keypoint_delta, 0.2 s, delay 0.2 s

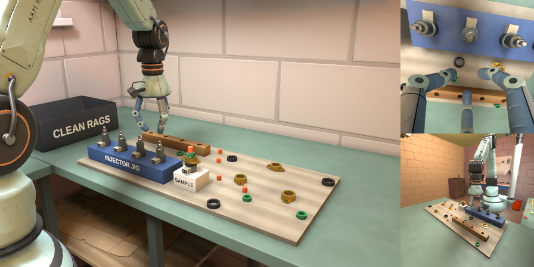R -133 282 886, -1 100 0, -53 0 85, 40, tips 0 -28 147, 24 14 147, -24 14 147. Base. Camera 398, -1 33 94, 100 2 0

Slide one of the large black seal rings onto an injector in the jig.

R521545497497500492507500507i500500500m500500500 B500500500
